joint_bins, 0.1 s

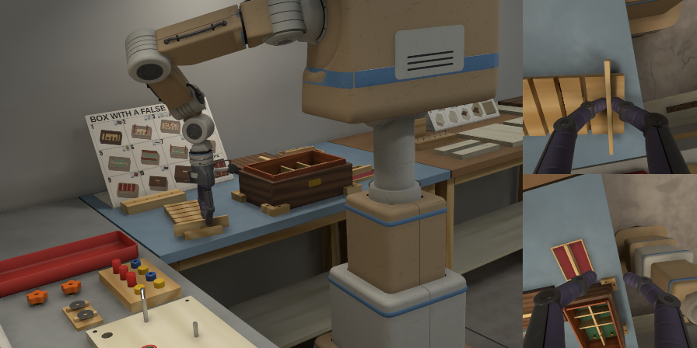R joints 116 34 -115 133 -69 9 15, 291 -236 1073, 0 0 -100, -99 16 0, 34, tips 0 -25 146, 0 25 147. L joints 72 65 -116 110 -51 -21 123, 250 402 860, 0 0 -100, -99 11 0, 1, tips 0 8 146, 0 -9 147. Torso joints 633. Base. Camera -1138 912 1381, 87 -42 -27, -45 -89 -7

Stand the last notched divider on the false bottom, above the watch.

128 128 128 128 128 128 128 69 128 128 128 128 128 128 128 128 128 128 127 128 128 0 128 125 125 128 132 123 128 128 128 128
